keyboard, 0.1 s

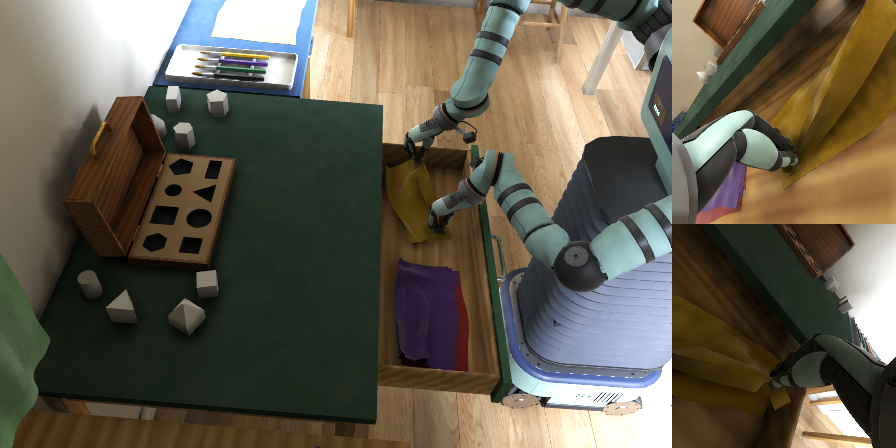R 243 936 1016, 4 100 1, -100 4 1, 0, tips 11 35 105, 19 40 105, 3 42 106. L 291 1003 856, 3 100 1, 96 -3 26, 0, tips 13 -31 105, 18 -43 106, 4 -43 107. Base. Camera 1728, 4 76 65, 100 -5 0

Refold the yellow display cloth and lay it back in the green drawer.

L> a1 r4 s1 e1
